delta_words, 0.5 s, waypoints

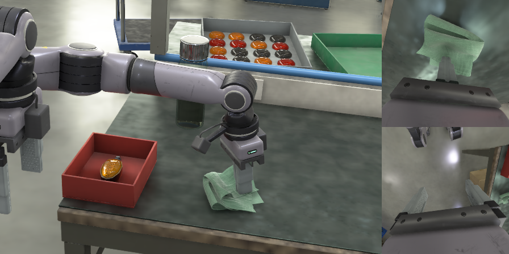R -206 463 720, 0 100 0, 18 0 98, 94. L 141 661 1052, 15 99 6, -36 -1 93, 0. Camera 1441, 3 45 89, 100 -6 0

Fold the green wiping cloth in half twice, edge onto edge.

R right 0 L left 1 down 4 near 29 tipnear 1 cw 15 tipleft 2 open 1
